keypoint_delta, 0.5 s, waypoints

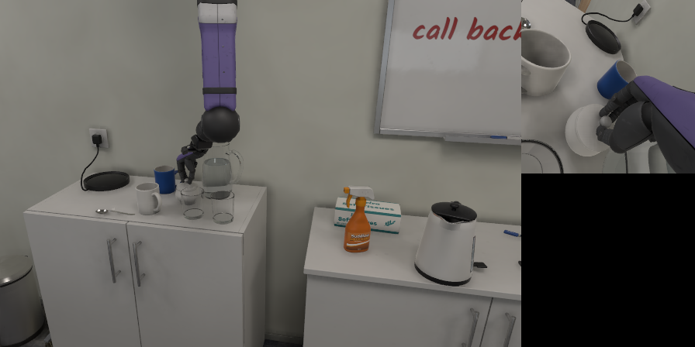R -266 515 1328, 0 100 0, -73 0 68, 12, tips 15 34 122, 23 62 122, 6 62 123, -8 28 64, -17 31 56. Base. Camera 607, 0 35 94, 100 -1 0

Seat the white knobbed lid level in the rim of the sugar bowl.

R500500500509500492491500508t500493500i500507500m500507500r500500503l500500503 B500500500
